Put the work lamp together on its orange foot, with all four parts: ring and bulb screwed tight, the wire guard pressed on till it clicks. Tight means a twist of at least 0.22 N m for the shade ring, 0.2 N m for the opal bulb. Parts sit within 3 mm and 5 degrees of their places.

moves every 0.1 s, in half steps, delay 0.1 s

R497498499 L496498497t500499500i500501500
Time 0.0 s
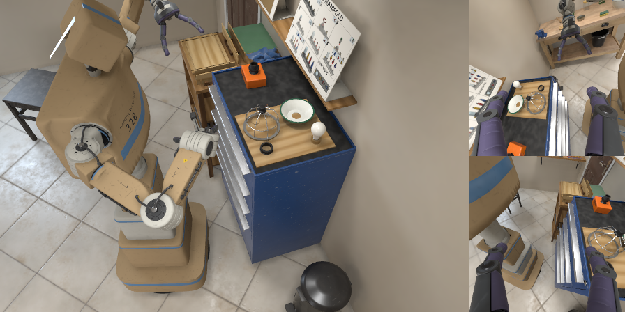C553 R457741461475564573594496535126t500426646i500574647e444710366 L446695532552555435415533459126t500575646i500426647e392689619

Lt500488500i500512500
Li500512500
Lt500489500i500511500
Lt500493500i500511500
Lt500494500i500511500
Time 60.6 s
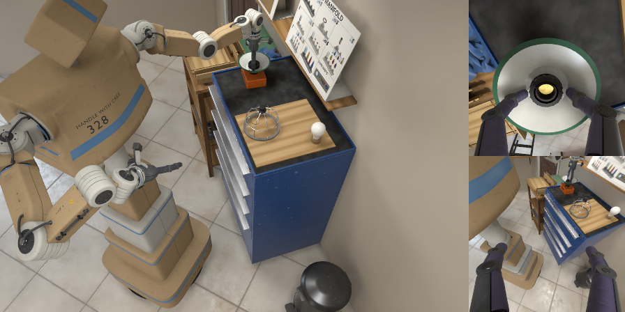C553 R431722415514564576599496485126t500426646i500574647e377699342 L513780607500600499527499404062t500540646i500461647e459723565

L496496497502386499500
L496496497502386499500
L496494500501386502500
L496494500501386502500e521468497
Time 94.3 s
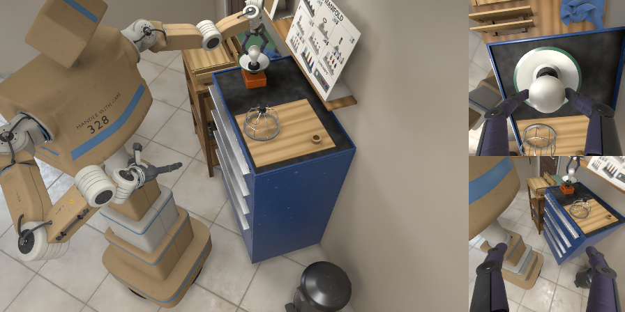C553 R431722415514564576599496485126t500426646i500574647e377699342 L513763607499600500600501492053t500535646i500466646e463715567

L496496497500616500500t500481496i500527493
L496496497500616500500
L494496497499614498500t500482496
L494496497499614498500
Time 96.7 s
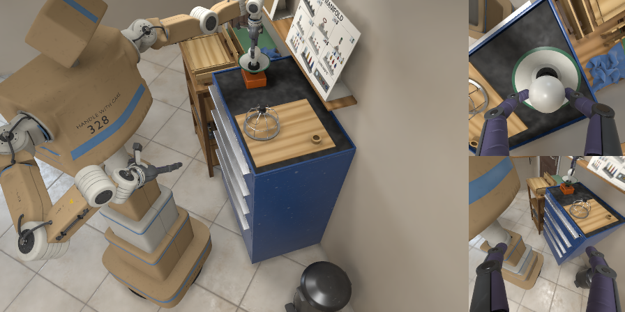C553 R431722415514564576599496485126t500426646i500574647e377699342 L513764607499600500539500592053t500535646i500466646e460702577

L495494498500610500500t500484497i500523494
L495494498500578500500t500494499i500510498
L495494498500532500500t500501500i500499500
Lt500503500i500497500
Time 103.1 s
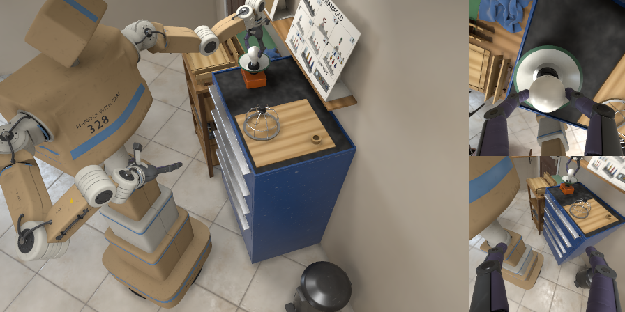C553 R431722415514564576599497485126t500426646i500574647e377699342 L513764607500600500542500409054t500536646i500466646e460720567

L495496496500616500500
L494496497500616500500
L495496498498612501500
L495496498498614501500
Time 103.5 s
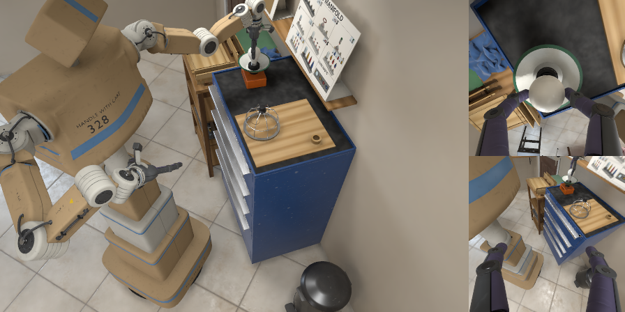C553 R431722415514564576599496485126t500426646i500574647e377699342 L513764607500600501468501405054t500535646i500465646e459721567

L495496498497614499500
L494496497499612498500
L495496498500614500500
L495496498498614501500t500481495i500530491e505470518
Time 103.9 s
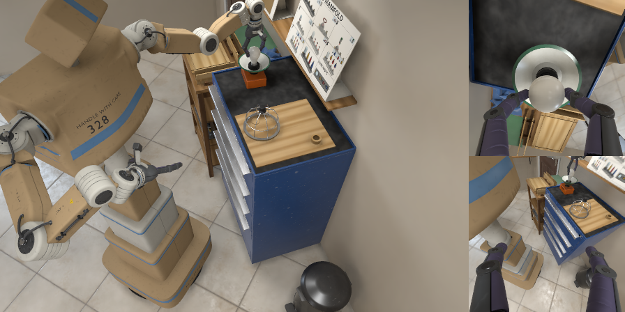C553 R431722415514564576599496485126t500426646i500574647e377699342 L513764607500600500404500472054t500535646i500465646e459720567

L495496498498616501500
L495496498498614501500
L495494498498612501500
L495494498500614500500
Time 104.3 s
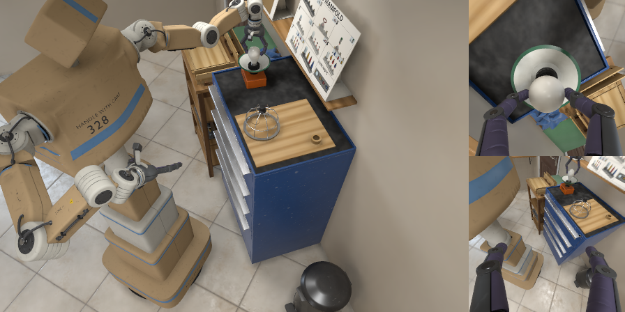C553 R431722415514564576599496485126t500426646i500574647e377699342 L513764607500600500411500546054t500535646i500465646e460713571

L495496498500612500500
L495496498498616501500
L495494498498616501500
L495494498500616500500
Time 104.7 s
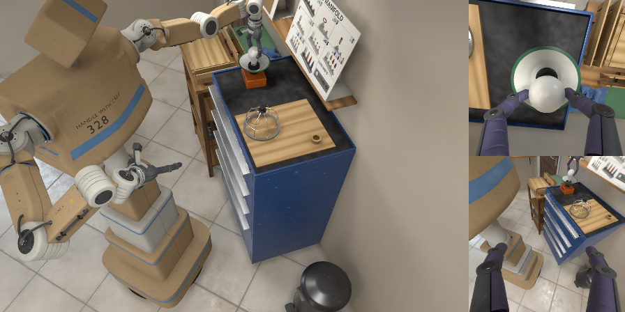C553 R431722415514564576599496485126t500426646i500574647e377699342 L513764607499600500487500599054t500535646i500465646e460705576

L495496498500614500500
L495494498500612500500
L495494498500614500500
L496496497500610500500t500483496i500526493
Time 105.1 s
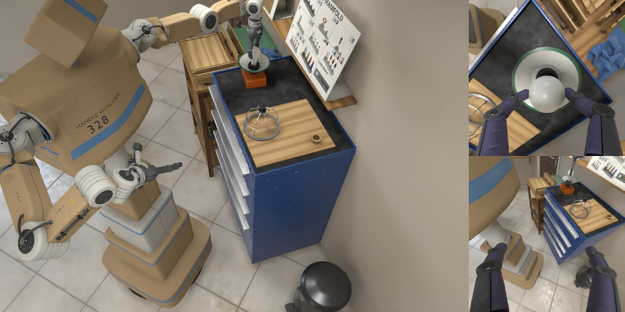C553 R431722415514564576599496485126t500426646i500574647e377699342 L513765607499600500565500576054t500536646i500465646e460700578

L495494498499576498500t500493499i500511498
L494494497499532498500t500501500i500499500
Lt500503500i500497500
Lt500504500i500495500
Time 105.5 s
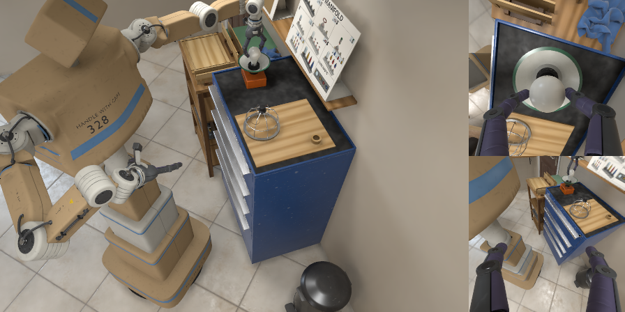C553 R431722415514564576599496485126t500426646i500574647e377699342 L513764607500600500582500558058t500538646i500464646e459699578

L496496497t500505500i500494500
hold
Lt500502500
L495496498500496500500i500499500
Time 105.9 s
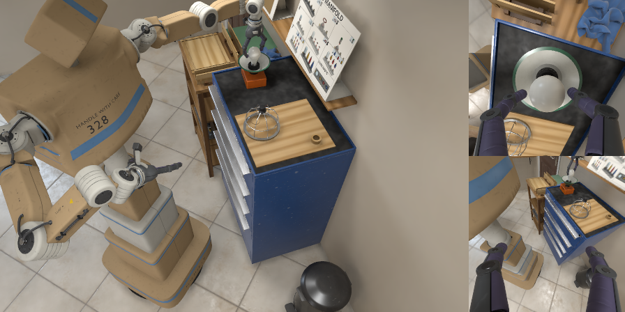C553 R431722415514564576599496485126t500426646i500574647e377699342 L513764607500600500582500558068t500543646i500458646e459699578

L495496498500462500500e502514495
L496496497500416500500
L495496496500390500500
L494496497500386500500
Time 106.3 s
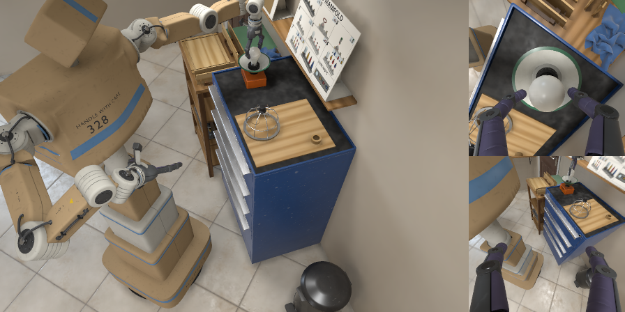C553 R431722415514564576599496485126t500426646i500574647e377699342 L513764607500600500543501590068t500543646i500458646e459702577

L495496498500384500500
L495496498500386500500
L495496498500386500500e503532485
L494498497500386500500
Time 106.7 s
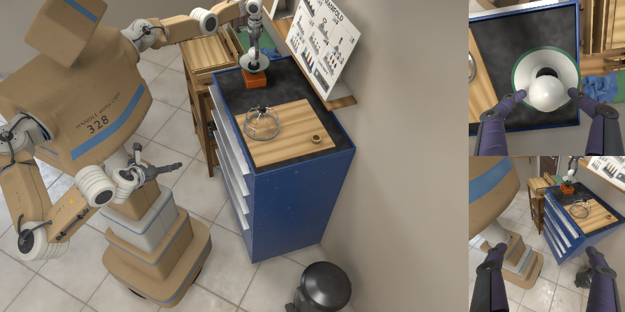C553 R431722415514564576599496485126t500426646i500574647e377699342 L513764607500600499459501591068t500543646i500458646e459706576

L495498496500388500500
L495496496501384502500
L495496498501384502500
L495496498502388499500
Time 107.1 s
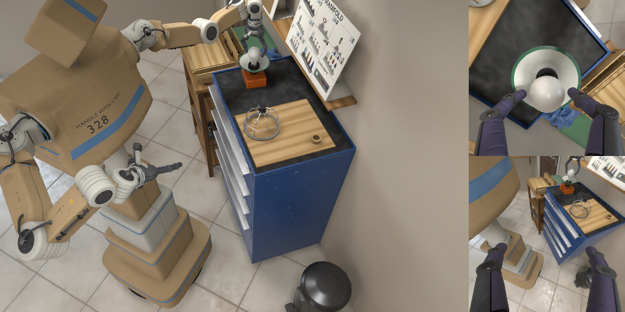C553 R431722415514564576599496485126t500426646i500574647e377699342 L513764607500600499404500529068t500543646i500458646e460714571

L495496498502388499500
L496496497500384500500
L496496497500384500500
L496496497503386501500
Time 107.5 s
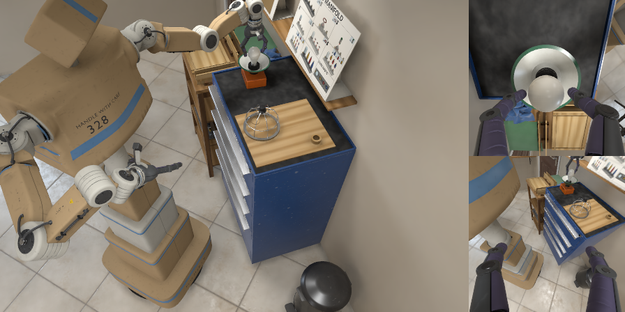C553 R431722415514564576599496485126t500426646i500574647e377699342 L513764607500600499415500447068t500543646i500458646e460719568

L496498497503386501500
L496496500502388499500
L496496500502386499500
L496496497500384500500
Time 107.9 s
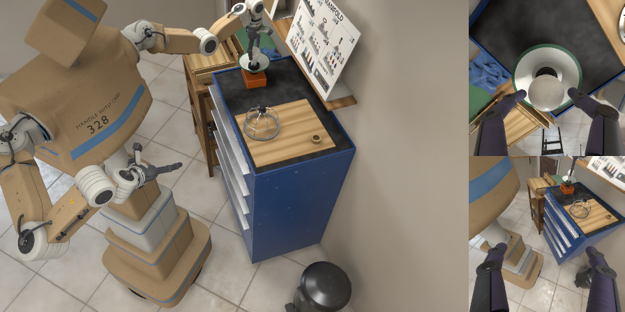C553 R431722415514564576599496485126t500426646i500574647e377699342 L512764607500600500496500400068t500543646i500458646e459721567

L496496497500386500500
L497496499502388499500
L497496499502386499500
L495496498500384500500
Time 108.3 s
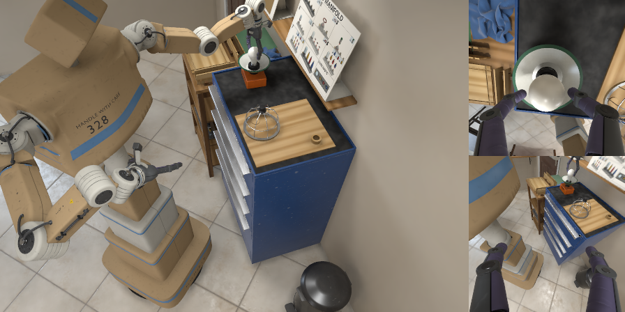C553 R431722415514564576599496485126t500426646i500574647e377699342 L513764607500600500572500431068t500543646i500458646e460720567

L495496498500386500500
L495496498500386500500e511484499
L497496499500386500500
L496496497501388502500
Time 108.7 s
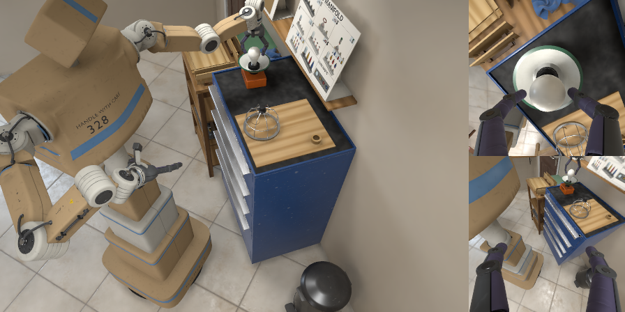C553 R431722415514564576599496485126t500426646i500574647e377699342 L513764607500600500600500498068t500543646i500458646e462716567

L496496497501386502500
L495496498502390499500e517476493
L495494498500426500500
L495496498500470500500
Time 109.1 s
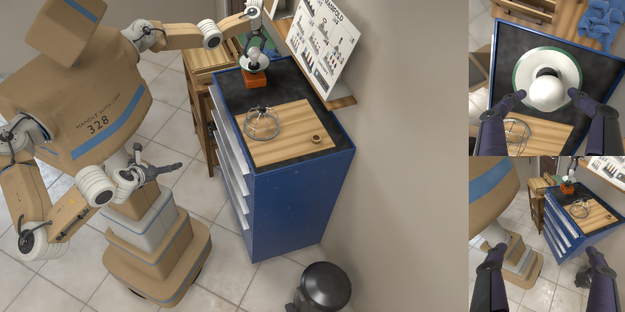C553 R431722415514564576599496485126t500426646i500574647e377699342 L513764607500600500574500567068t500543646i500458646e465711566

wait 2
Lt500496500i500504500
Lt500498500i500502500
Lt500491499i500514499
Lt500495500i500505500
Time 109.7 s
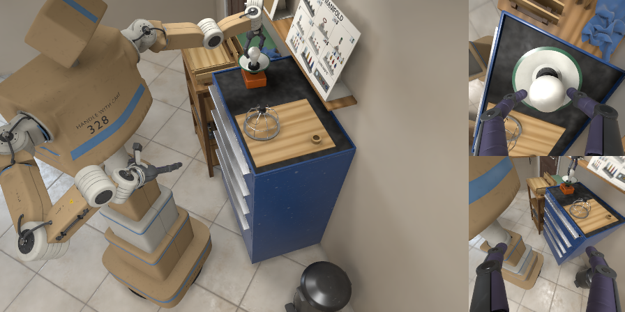C553 R431722415514564576599496485126t500426646i500574647e377699342 L513764607500600500573500569063t500540646i500461646e465711566

Lt500495500i500505500
Lt500493499i500511498
Lt500483496i500526493
Lt500474493i500538487
L495496498500504500500i500536488
L495496498500536500500
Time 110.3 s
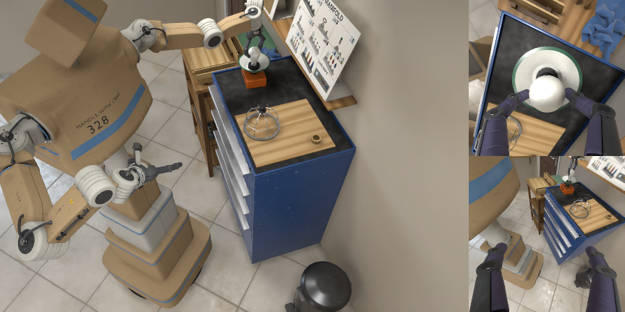C553 R431722415514564576599496485126t500426646i500574647e377699342 L513765607500600500573500568053t500536646i500466646e465711566

L495496498500578500500t500477494i500533489
L496496497500602500500i500532490
L496496497500606500500t500478495i500531491
L495496498500606500500t500479495i500530491
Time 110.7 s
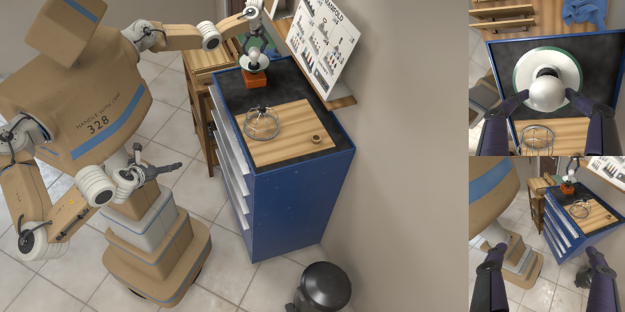C553 R431722415514564576599496485126t500426646i500574647e377699342 L513765607499600500600501507053t500535646i500466646e463715567

L495496498500608500500
L495496496500608500500t500480495
L494496497500608500500
L495496498500608500500
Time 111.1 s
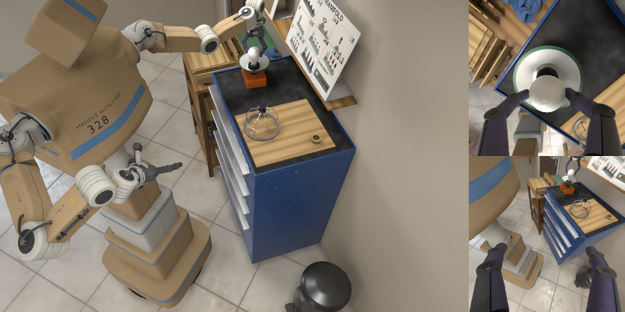C553 R431722415514564576599496485126t500426646i500574647e377699342 L513765607500600501574501433053t500536646i500466646e460720567

L495496496498608501500i500529492
L495496496498608501500
L495496498499606498500
L495496498499606498500
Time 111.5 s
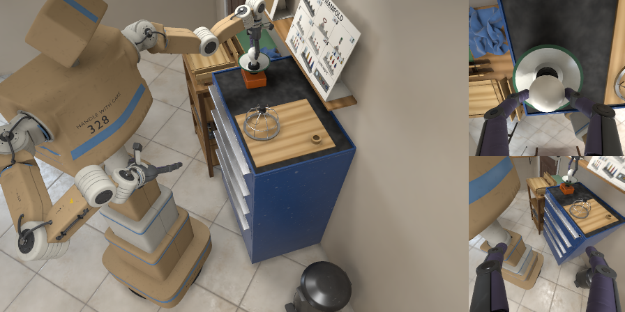C553 R431722415514564576599496485126t500426646i500574647e377699342 L513765607500600501502501400053t500535645i500466646e459721567

L494496497500606500500
L495496498500608500500
L495496498498606501500
L495496498498608501500e508478509
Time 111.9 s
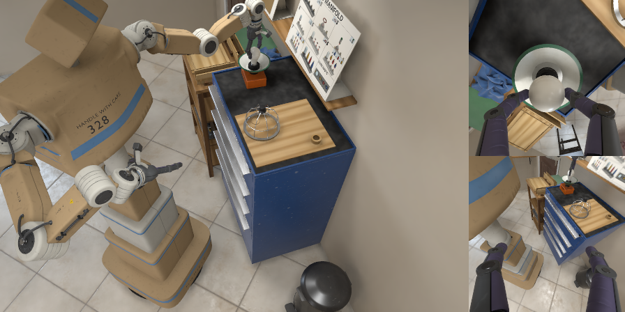C553 R431722415514564576599496485126t500426646i500574647e377699342 L513765607500600500424500436053t500535645i500465646e459721567

L495496498500606500500
L495496498500608500500t500482496i500529492
L495496498498610501500
L495496498498606501500
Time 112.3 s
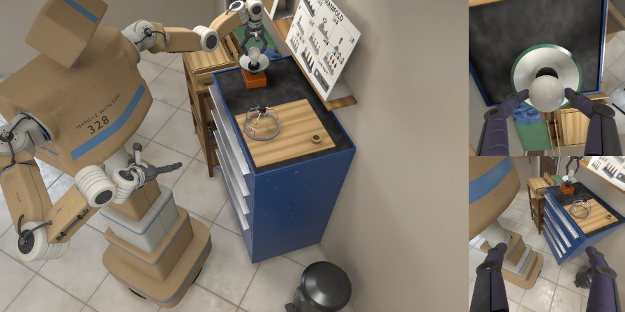C553 R431722415514564576599496485126t500426646i500574647e377699342 L513765607500600500400500500053t500535645i500465646e460717569

L495494498498608501500
L495494498498608501500
L495496498498608501500
L494496497500606500500
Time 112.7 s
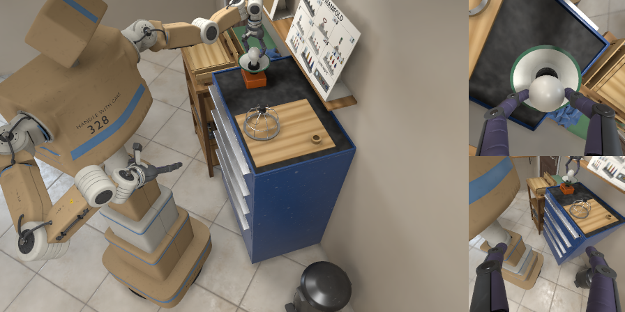C553 R431722415514564576599496485126t500426646i500574647e377699342 L513765607500600500431500572053t500535646i500465646e460710574

L494496497500608500500
L495496498498606501500
L495494498498602501500
L495494498499570498500
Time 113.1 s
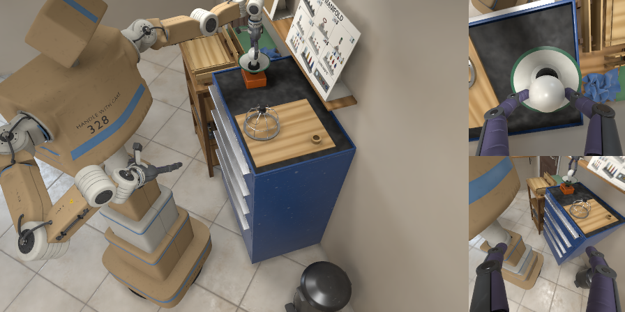C553 R431722415514564576599496485126t500426646i500574647e377699342 L513765607499600500504501600053t500535646i500466646e459703577

hold
L494496497500504500500
hold
hold
L495494498500508500500
